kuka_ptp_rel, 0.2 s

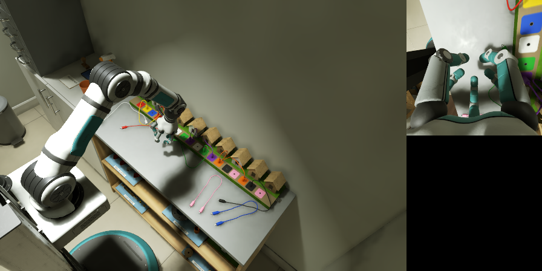R joints -3 48 94 21 49 51, 588 97 116, -17 26 -95, 42 -85 -31, 44, tips 0 -30 146, 28 -9 146, 18 25 147, -18 24 147, -29 -9 147. Torso joints 774. Base. Camera 17 -603 1203, 51 39 -77, 66 -75 6

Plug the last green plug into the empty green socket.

PTP_REL {A1 0.68, A2 -0.03, A3 0.70, A4 -12.24, A5 -7.02, A6 11.25}
GRIP(44.9)
